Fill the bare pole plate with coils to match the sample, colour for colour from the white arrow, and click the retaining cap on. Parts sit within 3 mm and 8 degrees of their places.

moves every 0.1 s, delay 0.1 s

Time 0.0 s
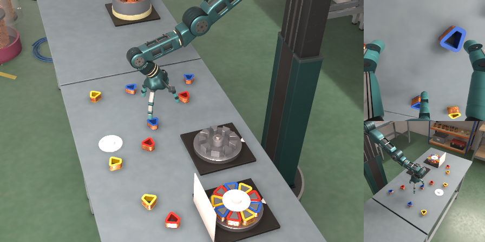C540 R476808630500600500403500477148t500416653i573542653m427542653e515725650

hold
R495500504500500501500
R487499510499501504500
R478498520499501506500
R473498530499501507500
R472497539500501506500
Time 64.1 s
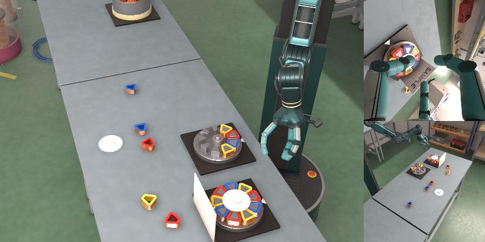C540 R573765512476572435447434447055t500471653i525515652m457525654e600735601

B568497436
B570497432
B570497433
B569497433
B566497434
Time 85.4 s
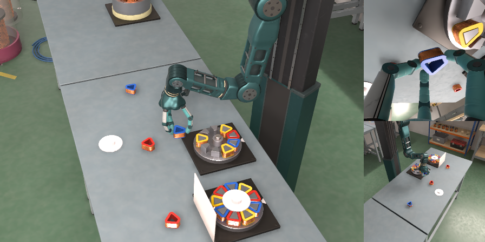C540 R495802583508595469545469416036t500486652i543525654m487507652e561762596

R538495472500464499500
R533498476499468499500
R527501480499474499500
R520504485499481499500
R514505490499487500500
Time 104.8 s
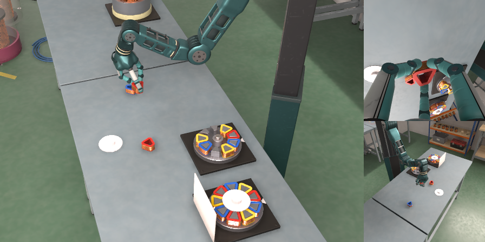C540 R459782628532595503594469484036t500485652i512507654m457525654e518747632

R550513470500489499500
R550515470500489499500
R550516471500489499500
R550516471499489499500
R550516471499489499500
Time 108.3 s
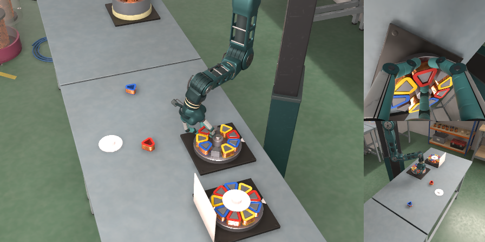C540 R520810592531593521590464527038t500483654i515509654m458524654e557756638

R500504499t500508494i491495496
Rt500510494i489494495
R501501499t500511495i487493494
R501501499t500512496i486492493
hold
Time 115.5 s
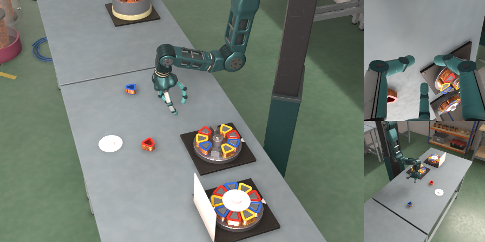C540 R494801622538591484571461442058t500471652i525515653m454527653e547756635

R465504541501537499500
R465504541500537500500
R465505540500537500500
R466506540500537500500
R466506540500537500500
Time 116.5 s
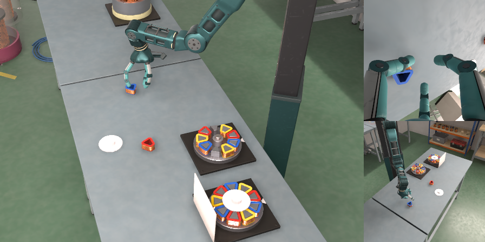C540 R457807664494589456459457420058t500471652i525515653m454527653e516744653

R490502512500512500500
R495501506
hold
hold
hold
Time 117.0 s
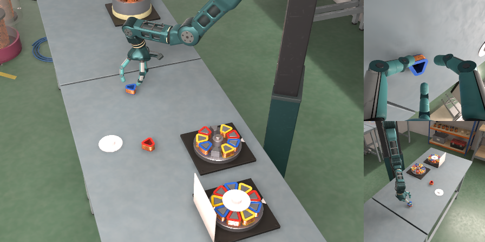C540 R452809670486589457444457429058t500471652i525515653m454527653e511740657

Rt500514501i491495501m491505500
R500500500500501500500
Rt500512500i490494500
Ri493496498
Ri495497499
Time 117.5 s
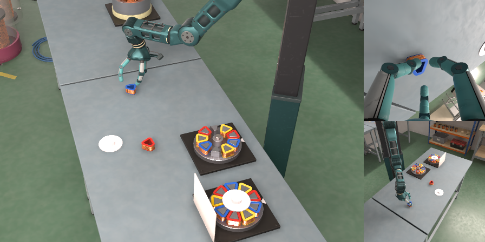C540 R452809670485589457444457430047t500485653i516509653m446531653e511740657

hold
hold
hold
hold
R501506499
R503512499
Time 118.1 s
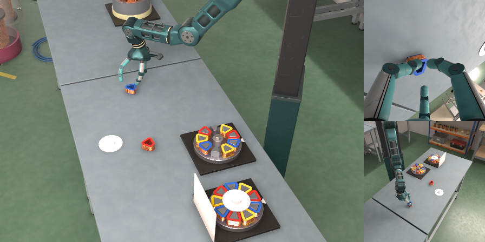C540 R452809670485589457444457429044t500486653i512507653m445532653e511740657

R502516499
R500518500
R498515501
R498510501
hold
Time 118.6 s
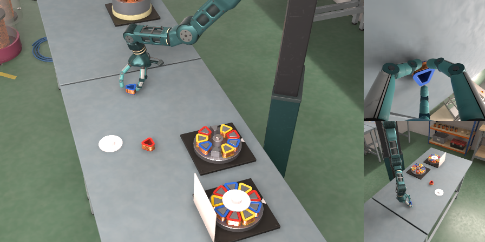C540 R452817670485589457444457430044t500486653i512507653m445532653e509739657

hold
hold
R500500499
Rm510494500
Rm519489500
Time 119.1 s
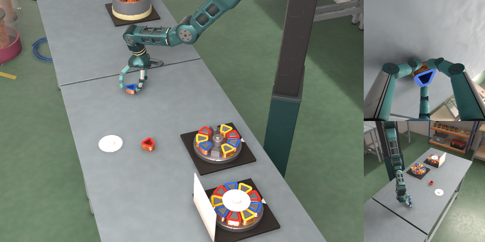C540 R452818670485589457444457430044t500486653i512507653m446531653e509739658

Rm518489500
Rm517490499
Rm518489497
Ri499499499m519489497
Rt500501499
Rt500502499i497499498
Ri497498498
Rt500503499i496498498
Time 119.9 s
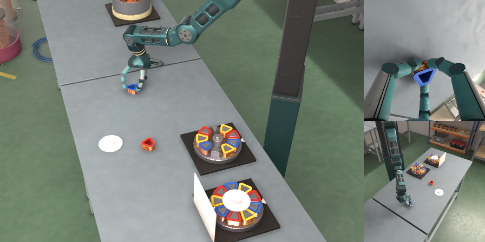C540 R452818670485589457444457430036t500485653i513507652m457525654e509739658

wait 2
R501492499500498500500
R504485497500497500500
R510487491500493500500
R519492484500488500500
R527492476500482500500
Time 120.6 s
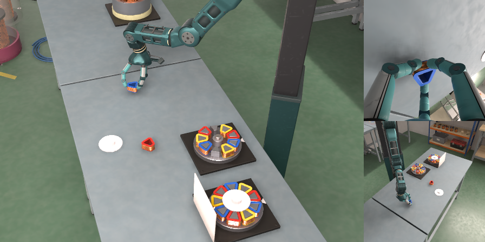C540 R454813668487589457447457427036t500486653i513507652m457525654e512742656

R533491471500478500500
R538491466499475500500
R541491464499473500500
R542490462500472500500
R542491461500472500500
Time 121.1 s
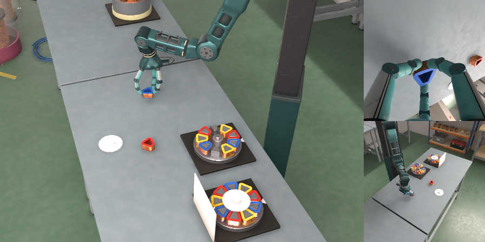C540 R473809652506589456481457411036t500486653i513507652m457525654e530752645

R543492461499471500500
R543492462499471499500
R544493461499471499500
R543493461499472500500
R542493462499473500500
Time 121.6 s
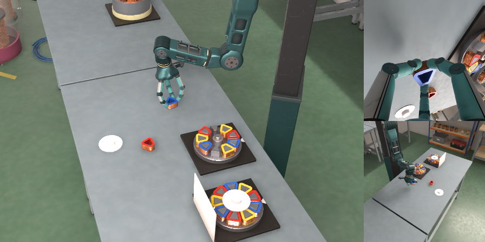C540 R496804631528590466529458414036t500486653i513507652m457525654e550756637

R540494464499474499500
R537495466499475499500
R535495468499477499500
R533495469499479499500
R531497471499480499500
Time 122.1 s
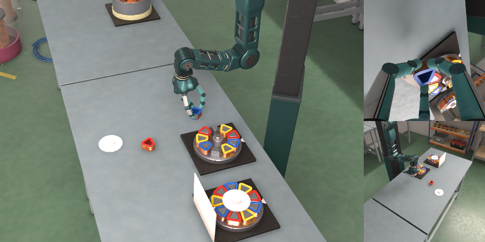C540 R517801612541590483566458437036t500486653i513507652m457525654e563756641

R526499475499483499500
R521502480498487499500
R515504485498491500500
R510505490499494500500
R505503495
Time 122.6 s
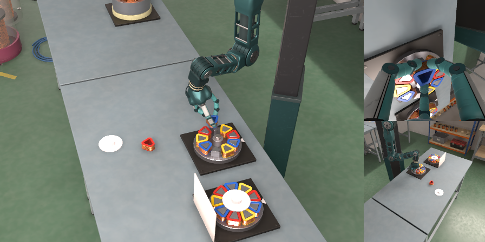C540 R530801601544590495581458459036t500486653i513507652m457525654e563756644

hold
R500500499
hold
hold
R499501500
R499503500499500501500
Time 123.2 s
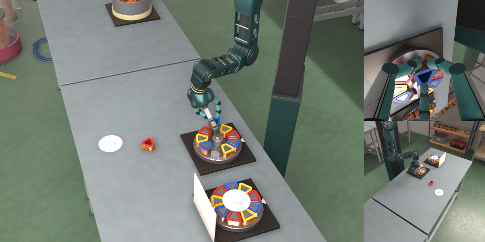C540 R532802599544589495582457461036t500486653i513507652m457525654e562756644

R499504499
R500504500
R500505500
R500507500
R500509500
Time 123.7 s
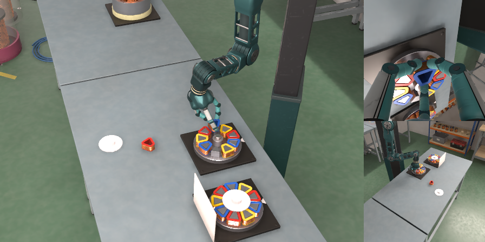C540 R531804599544590495582458462036t500486652i513507652m457525654e563756645

R500511500
R500511499
R500510499
R500507499
hold
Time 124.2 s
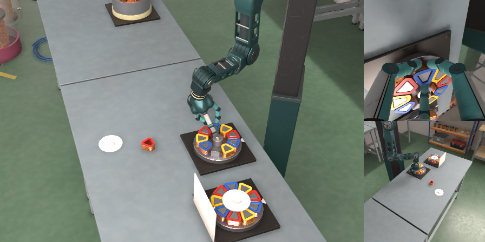C540 R532810599544590495582458462036t500486653i513507652m457525654e563756645

hold
hold
Rt500487499i508505499m500500501
Rt500490497m500500501
Rt500490497i508505499m500500499
R500500500t500489496i510506499m500500499
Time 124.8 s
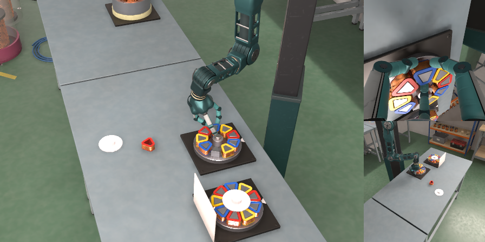C540 R531810599544590494582458462046t500477650i519511651m458524654e563756645

Rt500491501i506504501
Rt500495503i503502501
Rt500501504i499500501
Rt500503502
Ri499499501
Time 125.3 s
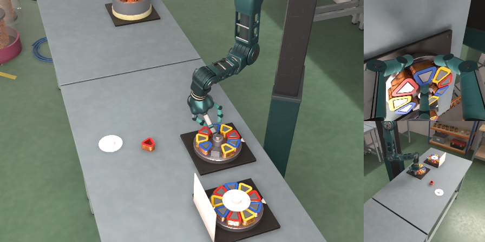C540 R531810599544590495582458462056t500469652i525514652m457525653e564756645

hold
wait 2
R500497499
R500492499
R500486499
R498482499500501500500
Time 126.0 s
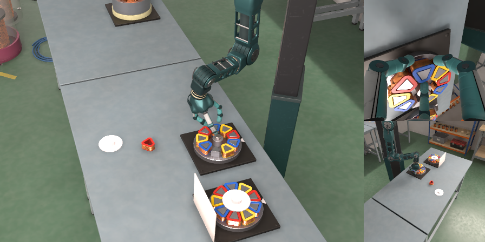C540 R531808599544590495582458462055t500470652i524514653m457525653e563756645

R487484498500508501500
R474488496499517502500i501500500
R459495492498526503500
R449501490498533505500
R444503490499536506500t500501500
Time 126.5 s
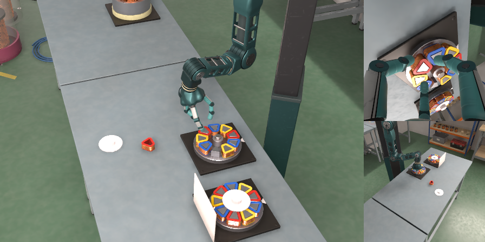C540 R518802596537591481569460440055t500470652i525514653m457525653e559756640

R444503489500536506500
R445504489500536506500
R445505489501537506500
R445507489502537506500
R446508488503535506500
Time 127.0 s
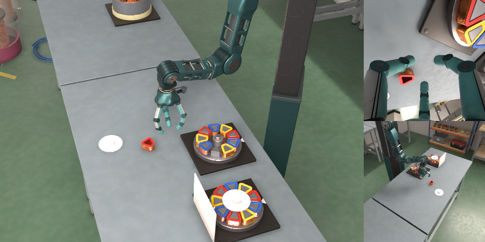C540 R487804590507593465519464409055t500471652i525514653m457525653e544755629

R455508490503530505500
R464506492502524504500
R476505495502517503500
R485503497501511502500
R493501499
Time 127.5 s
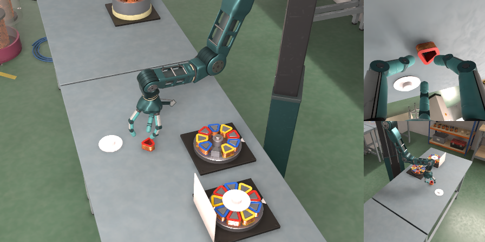C540 R467808586486595471479469407055t500471652i525514653m457525653e528750621

hold
hold
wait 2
Rt500510500i510506500m509495499
Rt500515500i517510502m511494502
Ri518510502
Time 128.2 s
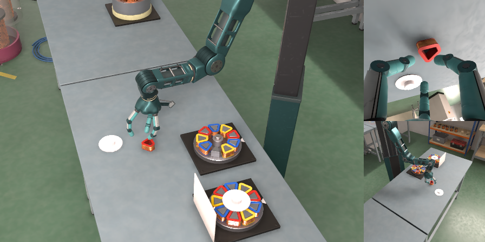C540 R466808586485595471477468408053t500474652i527516653m459524653e527749620

Ri517510500m510494502
Ri515509498m512493500
Rm513492499
Rm514492497
Rm511493497
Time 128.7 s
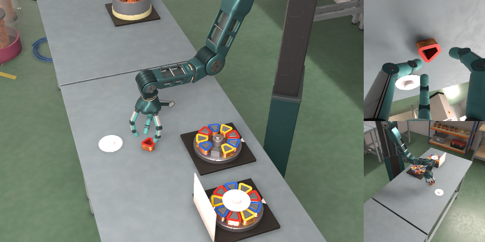C540 R466808586485595471477468408051t500486652i552530653m477514655e527749620

Rm507496498
hold
hold
R499507500500501500500
R498513500
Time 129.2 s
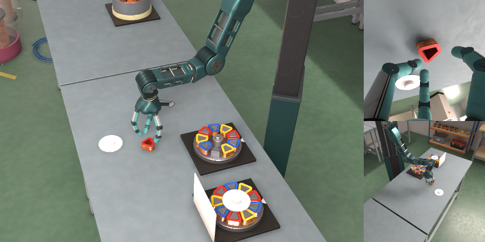C540 R466808586485595471477468408044t500486652i554531653m487507652e527749620

R499517500
R500518500
R501515499
R502509498
R501504499
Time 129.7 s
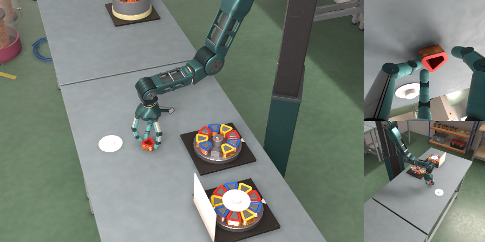C540 R465817586485595471477468408044t500486652i554531653m487507652e526749620

hold
R500500500
hold
Ri491495500
Ri482490500
Ri483490500
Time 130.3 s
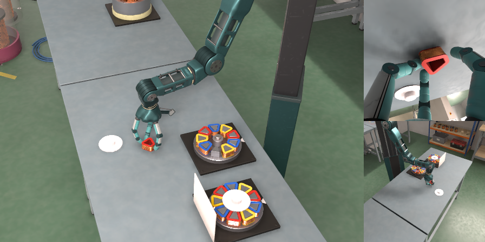C540 R466818586485595471477468408040t500486652i550529653m487507652e526749620

Ri485491500
Ri483490498m501499500
Ri483490498m502499500
Rt500501500m503498500
Rt500502500
Rt500503499m504498498
Rm505497498
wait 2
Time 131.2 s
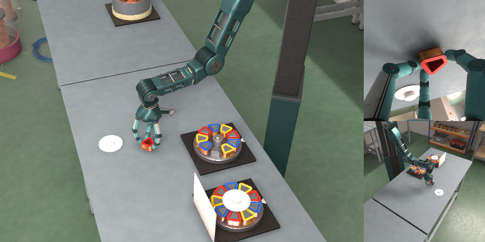C540 R466817586485595471477468408036t500486653i543525654m488507653e526749620

R502492499500498500500
R506484498500494500500
R516482494500484500500
R527486490500474500500
R534488486500467500500
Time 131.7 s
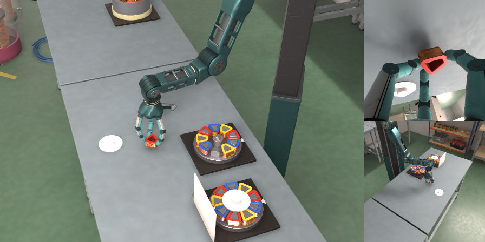C540 R470812584490595469492468405036t500486653i543525654m488507654e529750620

R536487485500464500500
R536487485500463500500
R537487485500463500500
R537487484500463500500
R537487484499463500500
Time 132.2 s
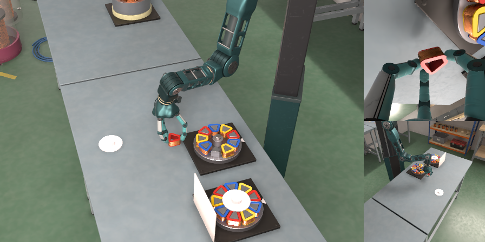C540 R490805576511595470553469421036t500486653i543525654m488507654e541753623

R537488484499463499500
R538489485500463499500
R538493484500464500500
R538498484499464499500
R538500484499463499500
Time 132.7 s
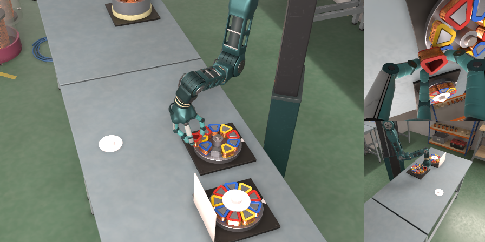C540 R511800567527595484591469472036t500486653i543525654m488507654e547755624

R537499484499464499500
R532500486500469500500
R526501488500475500500
R519503491499481499500
R513505495499487499500
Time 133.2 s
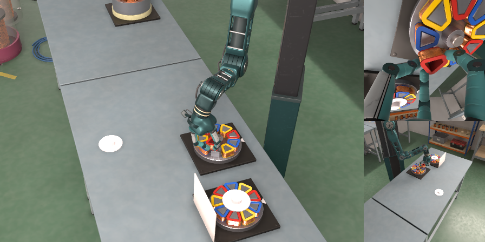C540 R528800560532595502591469526036t500486653i543525654m488507654e551755623

R507504498
R502501500500498500500
R500500500500500500500
hold
hold
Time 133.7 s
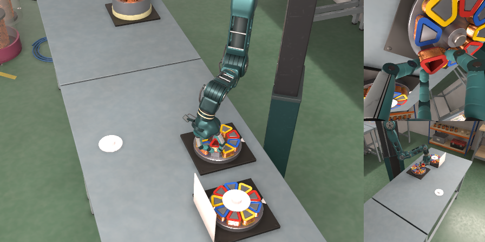C540 R531802559532595504589468534036t500486653i543525654m488507654e551755623

R499500500499500499500
R499502501499500498500
R499504501
R500504501
R500505500
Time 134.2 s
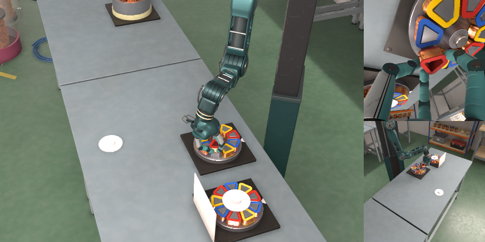C540 R530803559534594503588467534036t500486653i543525654m488507654e551755623

R500507500
R500509500
R500511500
R500512499
R500511499
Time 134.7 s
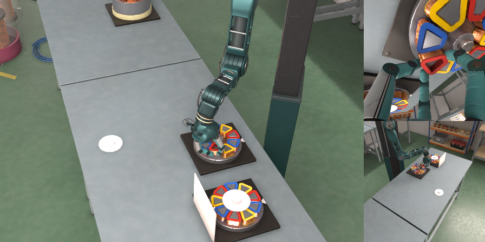C540 R531807559534594503588467534035t500486653i543525654m488507653e551755624

R500507500
hold
hold
Rt500489500i500500501m490506500
Rt500490497i500500501m492505499
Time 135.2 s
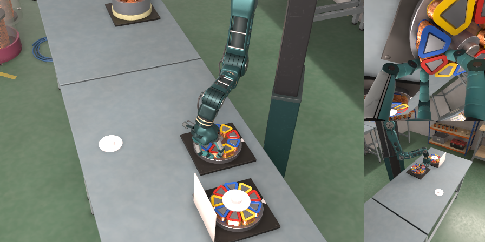C540 R531810559534594503588467534036t500486653i543525654m488507654e551755624

Rt500490497i499500500m492505499
Rt500489499m490506500
Rt500493502m494503501
Rt500497502m498501501
Rt500501502
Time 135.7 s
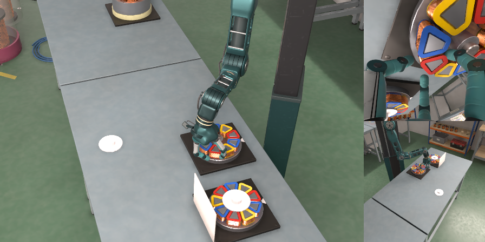C540 R531810559534594503588467534057t500469652i544526654m475515653e551755624

hold
hold
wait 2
R500497500
R500493501
R500490501
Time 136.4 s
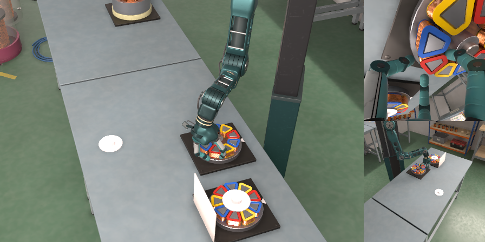C540 R531809559534594503588467534055t500471653i544526654m476514653e551755624

R498489501
R488489503500501501500
R474489507500501503500m499500500
R459494510500501504500
R449500513500502505500m499501499
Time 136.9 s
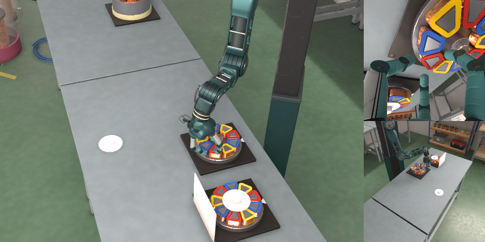C540 R525804561532595503589469533055t500471653i543525654m476514653e550755624

R445503515499502506500
R444502515499502506500
R444502514500502506500
R444502514500502507500
R445503515500502507500
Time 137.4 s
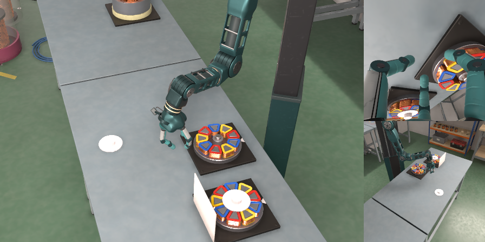C540 R496804569523597501593478530055t500471653i543525654m475514653e543754622

R445503515500502506500
R444504514500502506500
R444504514500502507500
R445505514500502507500
R445505514500502507500
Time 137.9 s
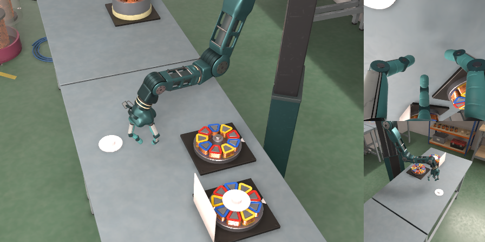C540 R466806577513599500596487527056t500471653i543525654m475515653e530750619

R446506514500502506500
R448507513500502506500
R457506510500501506500
R467505508500501505500
R478503505
